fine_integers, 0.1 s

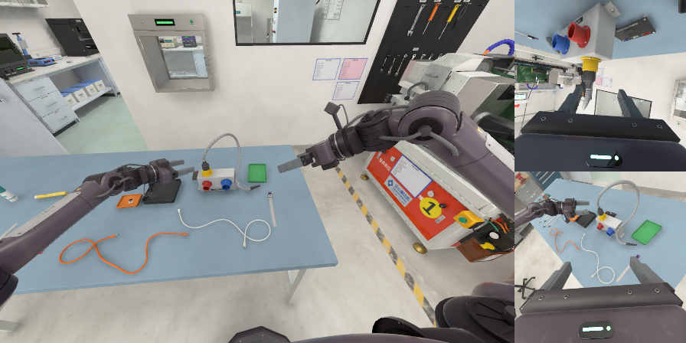R 489 -199 331, 45 62 -64, 61 -74 -28, 110. L 743 158 171, 57 -76 -33, 80 60 -2, 66. Camera 138 -18 642, 72 -16 -67, -21 -98 0
48857,-19945,33133,-23611,-6788,-9071,11000,74323,15823,17083,8613,17597,-6342,6643

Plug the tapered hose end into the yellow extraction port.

done
